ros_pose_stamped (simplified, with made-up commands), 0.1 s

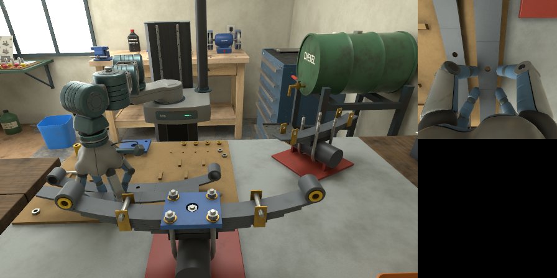R 693 -86 54, 0 0 -100, 70 -71 0, 54, tips 0 -35 156, 37 0 157, 0 37 157, -35 0 156. Base. Camera 1218 165 487, -89 2 -46, 3 100 -2
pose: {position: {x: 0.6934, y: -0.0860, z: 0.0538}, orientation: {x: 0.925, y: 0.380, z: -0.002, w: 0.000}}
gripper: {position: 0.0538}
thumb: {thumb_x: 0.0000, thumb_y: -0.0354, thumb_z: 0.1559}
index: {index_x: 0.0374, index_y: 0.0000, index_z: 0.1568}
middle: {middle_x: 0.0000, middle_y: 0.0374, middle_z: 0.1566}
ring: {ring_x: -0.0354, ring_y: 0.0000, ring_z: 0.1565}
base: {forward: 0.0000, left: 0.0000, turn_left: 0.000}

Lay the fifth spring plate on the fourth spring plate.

pose: {position: {x: 0.7002, y: -0.0576, z: 0.0696}, orientation: {x: 0.920, y: 0.393, z: -0.002, w: -0.003}}
gripper: {position: 0.0389}
thumb: {thumb_x: 0.0000, thumb_y: -0.0044, thumb_z: 0.1401}
index: {index_x: -0.0116, index_y: 0.0000, index_z: 0.1267}
middle: {middle_x: 0.0000, middle_y: -0.0106, middle_z: 0.1276}
ring: {ring_x: 0.0121, ring_y: 0.0000, ring_z: 0.1263}
base: {forward: -0.0001, left: 0.0000, turn_left: 0.000}
